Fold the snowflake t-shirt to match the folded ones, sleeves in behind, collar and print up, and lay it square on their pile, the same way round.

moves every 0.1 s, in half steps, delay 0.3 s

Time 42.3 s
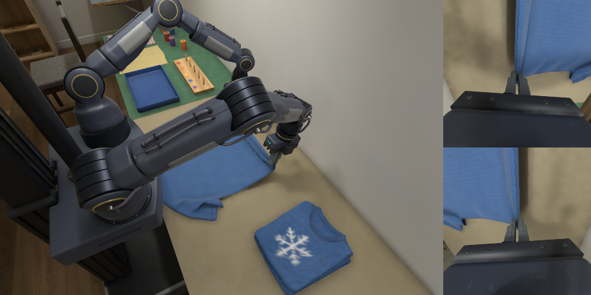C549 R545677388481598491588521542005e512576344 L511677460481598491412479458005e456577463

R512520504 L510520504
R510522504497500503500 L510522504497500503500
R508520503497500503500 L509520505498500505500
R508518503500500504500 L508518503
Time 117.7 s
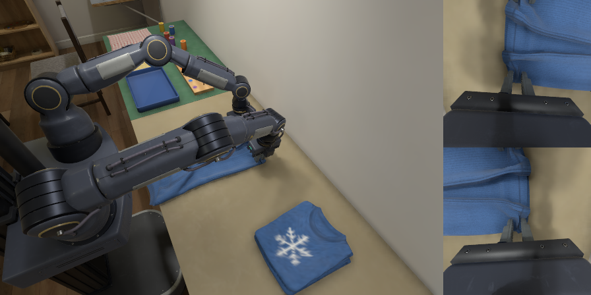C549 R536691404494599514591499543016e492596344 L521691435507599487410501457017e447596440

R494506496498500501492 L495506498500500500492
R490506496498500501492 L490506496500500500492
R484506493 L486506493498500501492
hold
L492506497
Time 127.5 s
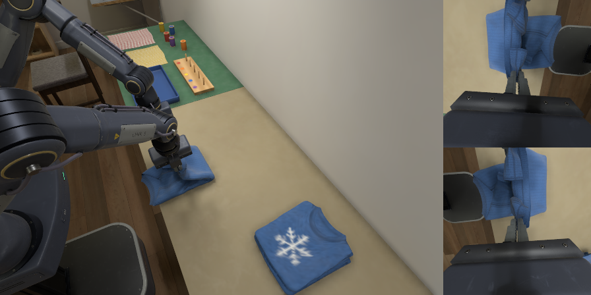C549 R464659370503598518590489542003e435552304 L449659402516598491410511458004e380552422

R529498512 L529498512 B483500500
R529498512 L527498513 B484500500
R527498513 L527498513 B484500499
R527498513 L527500513 B484500499
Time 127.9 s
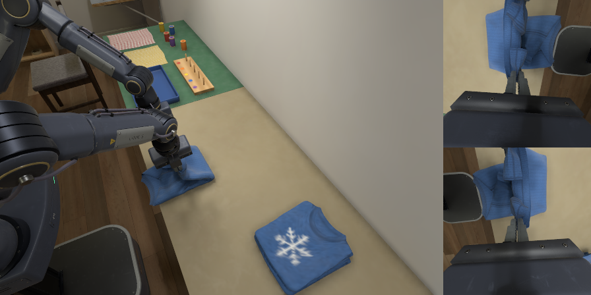C549 R464659370503598518590489542003e431556303 L449659401516598490410511458004e377556420

R524498512 L526500511 B484500500
R522498511 L523498510 B486500500
R524500512 L524498512 B486500500
R523498510 L522498511 B487500500
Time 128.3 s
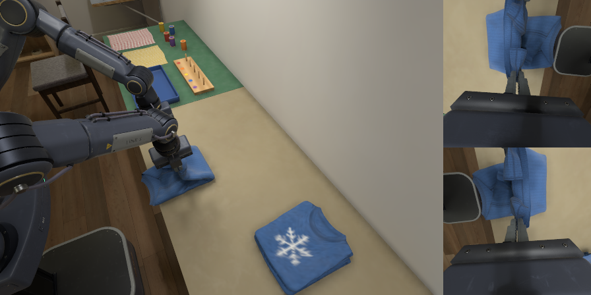C549 R464659370503598518590489542003e427560302 L449659401516598490410510459004e374560417

R523498508 L522498511 B487500500
R521498509 L521498509 B487500500
R519498510 L518498508 B488500500
R516498509 L518498508 B489500500
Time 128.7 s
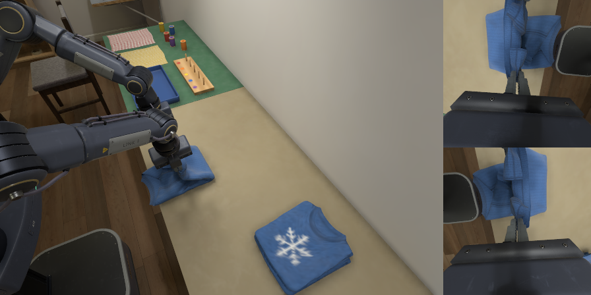C549 R464659370503598518590489542003e424563302 L449659401516598491410511458004e371563415

R516500509 L518498508 B489500500
R516498507 L516498507 B490500500
R513498506 L513498506 B491500500
R515498505 L513500506 B492500500
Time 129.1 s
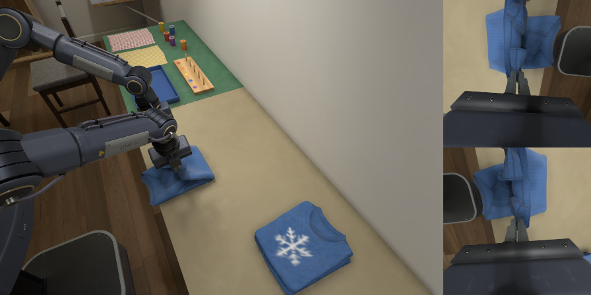C549 R464659370503598518590489542003e420567302 L449659401516598490410511458004e369567413

R513498506 L511498506 B493500500
R510498504 L510498504 B493500500
R508498503 L509498505 B494500500
R506498504 L508498503 B494500500
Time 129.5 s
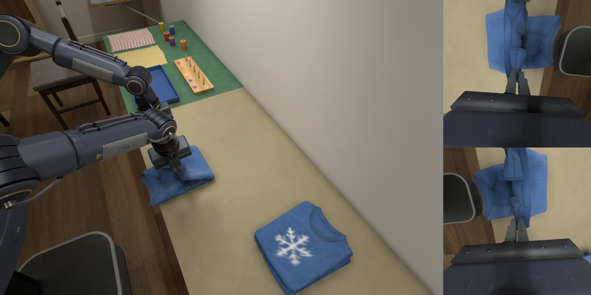C549 R464659370503598518590489542003e418569302 L449659401516598490410511458004e367569410

R506498504 L506498504 B495500500
R503500503 L503500501 B497500500
R503498501 L503498501 B498500500
B498500500
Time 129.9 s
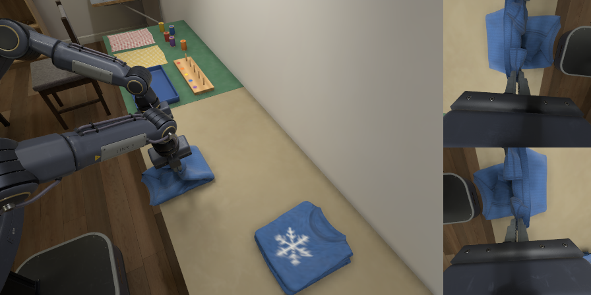C549 R464659370503598518590489542003e416571302 L449659401516598491410511458004e366571409

R499498498 L500498500
hold
hold
hold
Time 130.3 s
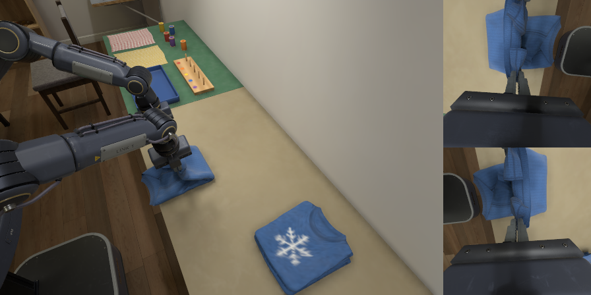C549 R464659370503598518590489542003e415572303 L449659401516598490410511458004e366572408

hold
L497498499
hold
Le508492477
Le511484463
Le513484456
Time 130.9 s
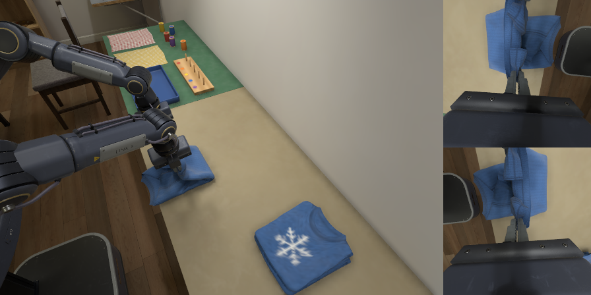C549 R464659370503598518590489542003e415572303 L449659401516598491410511458004e366572408

Le513488458
Le513492458
Le513494458
Le513498456
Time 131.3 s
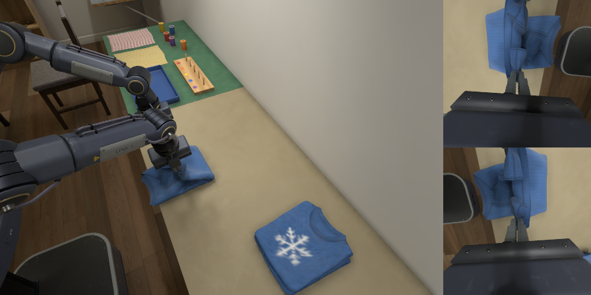C549 R464659370503598518590489542003e415572303 L449659401516598491410511458004e367569402

Le513500458
Le515502455
Le515504455
R497500499501500497500 L497500499e511506457
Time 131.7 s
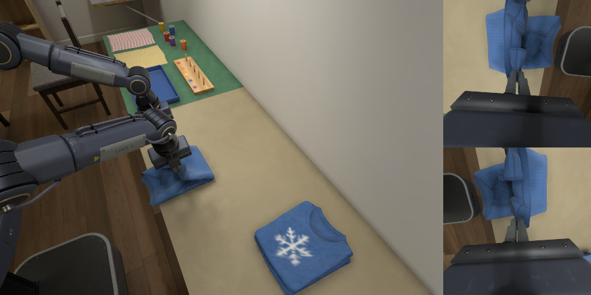C549 R464659370503598518590489542003e415572303 L449659401516598490410511458004e370567393

R494502500502500495500 L494502496504498494500
R491502499504498490500 L491502495506498489500
R488504498506498487500 L490502496506498487500
R490504496506500487500 L490506496506500487500
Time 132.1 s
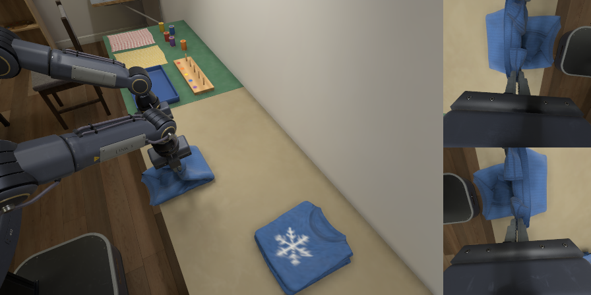C549 R464659370504598518590489542003e415572302 L449659401516598491410511458004e372567384

R490506496506500487500 L490506496506500487500
R490506496507500486500 L487506494506500487500
R487508494507500486500 L487506494507500486500
R486506493507500484500 L487508494507500486500
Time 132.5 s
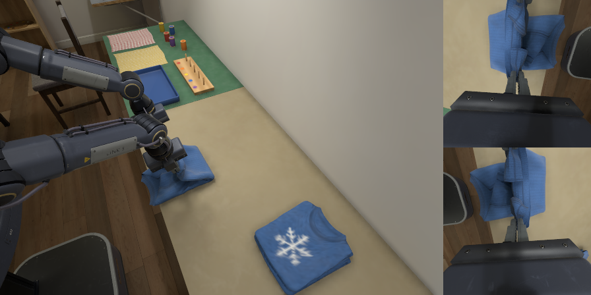C549 R462660369512597522589480542003e413568300 L447660400525597495412520458004e370562381

R486508493507500484500 L487508494507500484500
R485508495507500484500 L484508493507500484500
R485510495507500484500 L484510493507500484500
R484510493506500483500 L484510493506500483500
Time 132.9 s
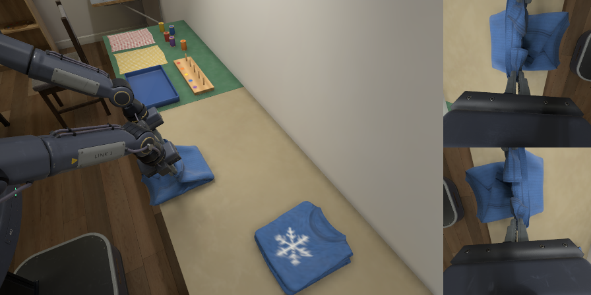C549 R460662368521594527586469541003e411563298 L445662399534594500414531459004e367558380

R484510493506500483500 L484510493508500482500
R485510495509500484500 L485510495509500484500
R484512493509500484500 L484510493509500484500
R482514492508500482500 L483512494508500482500
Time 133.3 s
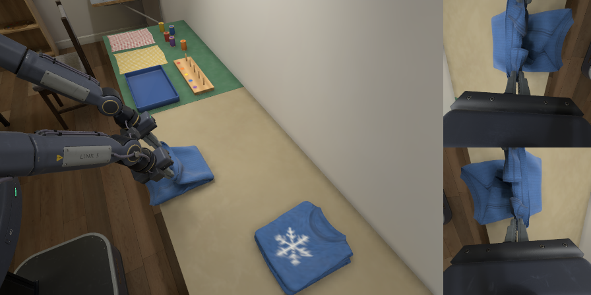C549 R457664367532589531582457539003e406558301 L443664398545589504418543461004e364554381

R483512494508500482500 L484512493508500482500
R485510495508500482500 L485512495508500482500
R488510492508502482500 L486512493508500482500
R488510492507502480500 L484514493508500482500e508516525
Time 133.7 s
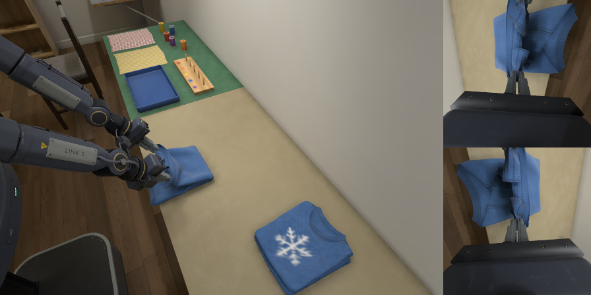C549 R455667366541584536577447536003e396554315 L440666396554584509423553464004e363553383

R489512494507500480500 L486514493508500482500e511520523
R489512494508500482500 L487512494508500482500e514524518
R489514494508500482500 L489512494508500482500e515526511
R489514494508500482500 L486512493508500482500e518530508
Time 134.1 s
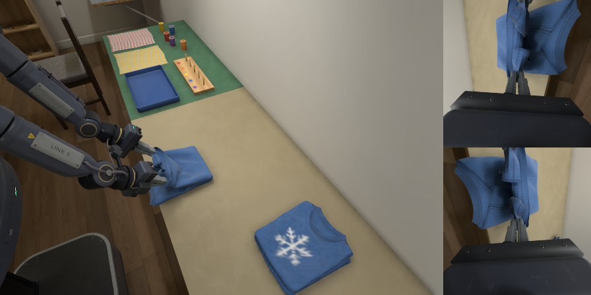C549 R451670364552574541568434532002e380559335 L437670395566574514432566468004e364556387

R490512496508500482500 L487512494508500482500
R489514494508500482500 L490514496508500482500
R490514496508500482500 L491514495508500482500
R491512495508500482500 L491512495509500484500
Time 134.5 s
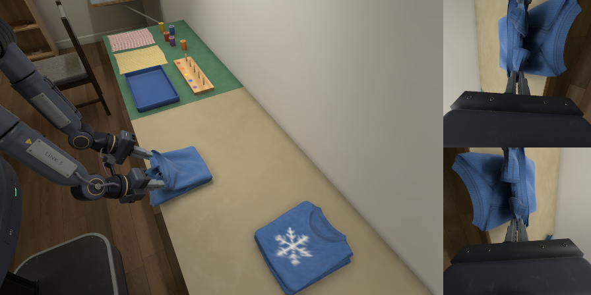C549 R450672364560566545560425528002e372569347 L435672394574565518440575471004e367561390

R492512497509500484500 L491512495509500484500
R492512497509500484500 L494512496509500484500
R494512496509500484500 L494512496507500484500e519544505
R494512496507500484500 L495512498507500484500e517546515
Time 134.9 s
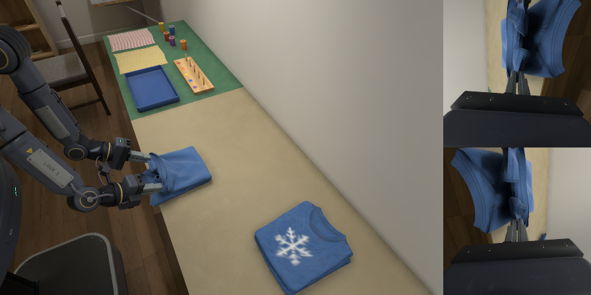C549 R448675363568555549550417524002e366581354 L433675393581554521450584476004e372568390

R495512498507500484500 L495510498507500484500e514546518
R495512498507500484500 L495510498507500484500e513546516
R495512498507500484500e487548512 L495510498507500484500
R497510497507500486500e490544508 L495510498507500486500
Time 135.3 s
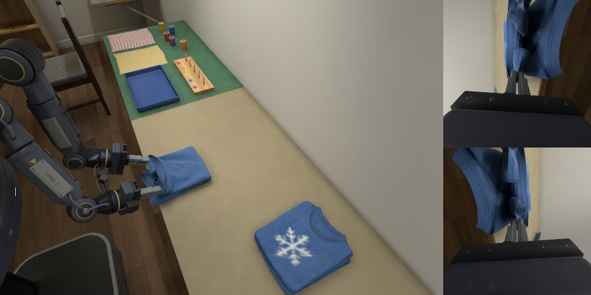C549 R446678362575542552538409518002e364592358 L431679393587542525462590482004e376577390

R497510497506500487500e493542505 L497510497507500486500
R497510497506500487500 L499510498506500487500
R497508499506500487500e506530500 L499508498506500487500
R499508498504500490500e514520499 L497508499504500490500
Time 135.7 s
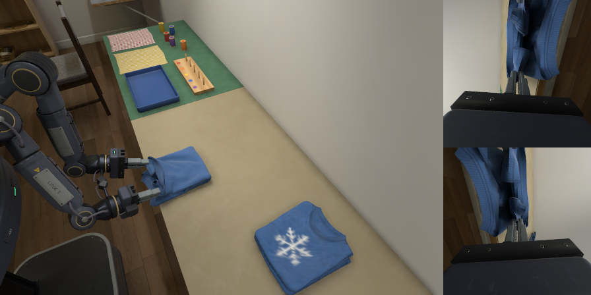C549 R446681362578532553530406514002e361602360 L431681393591533526470594486004e378586392

R499504498504500494500
hold
hold
hold
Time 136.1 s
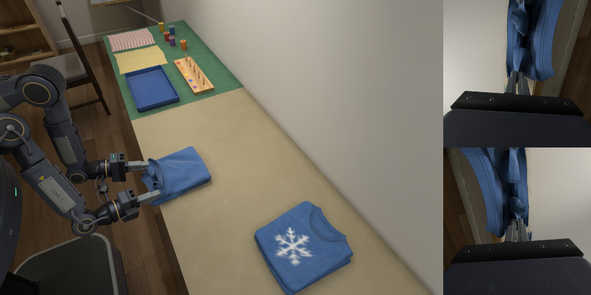C549 R446683362581522555520403510002e362608360 L431683392594522527480597490004e380594391

hold
hold
L499498498
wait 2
R497500497e506502498 L497500497501500497500
R494500496500500496500e514498499 L494502496502500495500
R493502494501500493500 L490504496503500492500
R491504493503500492500e516508496 L490504496503500492500
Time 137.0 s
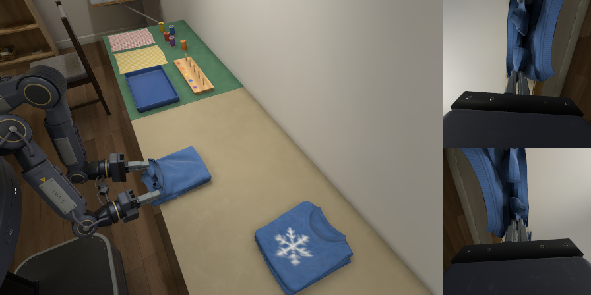C549 R445684362581521555520402509002e362609360 L431683392594522527480598490004e381594391

R489506494504500494500e521506494 L490504496503500492500
R491504495503500492500e521506494 L490502497505500491500
R491504495503500492500e516508496 L490504497504500494500
R493502494e513510495 L492502497502500495500
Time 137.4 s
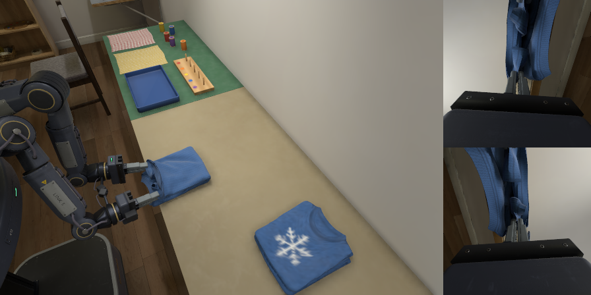C549 R445684361582518555516402508002e365610360 L429684392594518528484598492004e381598390

R496500495501500497500e513504495 L494500496
L497500497501500497500
hold
hold
